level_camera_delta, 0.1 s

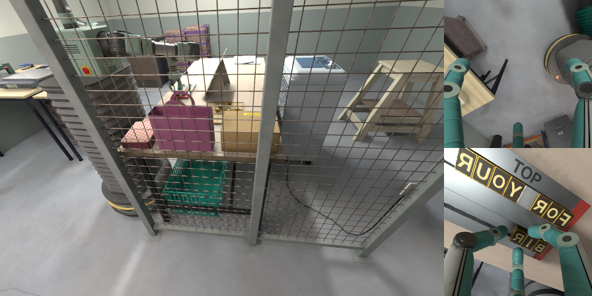R -365 536 1387, 0 100 0, -13 0 -99, 35, tips 0 -26 147, 22 13 147, -22 13 146. L -1071 310 1574, 0 100 0, 99 0 -17, 142, tips 0 82 147, 71 -41 147, -71 -41 147. Base. Camera 579, -3 63 78, 100 5 0

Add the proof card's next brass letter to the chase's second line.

R506481490499510500499t500500500i500499500m500500500 L500500500
